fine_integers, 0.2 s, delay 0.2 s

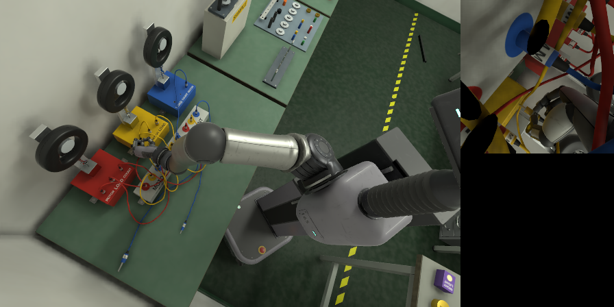R 436 -528 99, -13 -93 -34, 99 -14 1, 0, tips 13 29 91, 16 45 92, 6 38 52, -9 37 46. Base. Camera 428 -128 891, -31 -24 -92, -86 48 17
43648,-52831,9934,15817,13654,-11044,2,1341,2858,9062,1580,4454,9247,568,3786,5210,-867,3681,4627,0,0,0

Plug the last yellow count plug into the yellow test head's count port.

43616,-52849,9733,15827,13686,-11055,0,1816,5228,7406,2181,2205,7204,569,3791,5264,-866,3681,4681,-7,3,1
